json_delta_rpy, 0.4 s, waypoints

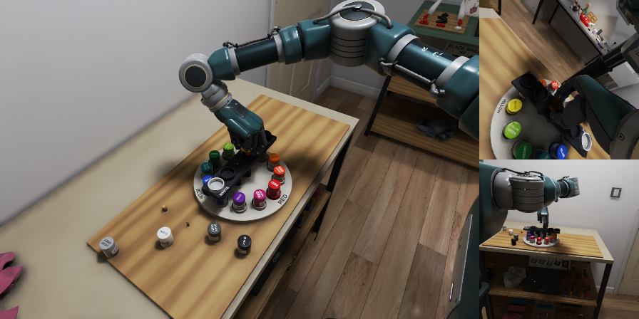R 528 -149 128, 0 0 -100, -96 -28 0, 28, tips 15 25 124, 24 69 126, 6 67 126, -10 40 66, -21 40 60. Base. Camera 233 289 609, 42 -57 -71, -82 -58 -1

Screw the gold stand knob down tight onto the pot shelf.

{"arm": {"position": {"x": 0.6, "y": -0.2, "z": -1.5}, "rotation": {"roll": -0.1, "pitch": 0.0, "yaw": -43.5}, "grip": 0.10, "thumb": {"thumb_x": 1.4, "thumb_y": 14.9, "thumb_z": -3.3}, "index": {"index_x": -0.9, "index_y": -8.4, "index_z": -2.5}, "middle": {"middle_x": 0.0, "middle_y": -6.2, "middle_z": -3.6}, "ring": {"ring_x": 0.0, "ring_y": 0.2, "ring_z": -5.5}, "little": {"little_x": 1.0, "little_y": 1.1, "little_z": -4.3}}, "base": {"forward": -0.1, "left": -0.1, "turn_left": 0.0}}
